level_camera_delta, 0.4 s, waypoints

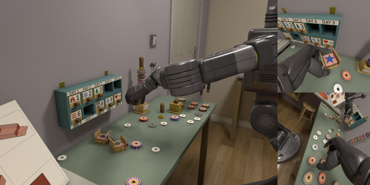R 411 367 1219, 1 100 0, -73 1 -69, 45, tips 15 6 124, 15 88 125, 6 44 74, -10 40 66, -21 39 59. L -22 341 970, -4 84 54, 100 0 7, 35, tips 15 -12 124, 14 -79 125, 7 -45 63, -10 -42 56, -22 -42 51. Base. Camera 499, 0 29 96, 100 1 0

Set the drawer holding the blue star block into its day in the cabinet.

R500500500500500500501t500500500i500500500m500500500r500500500l500500500 L494468498504447501485t502476496i503524495m500500501r500501500l500500500 B500500500
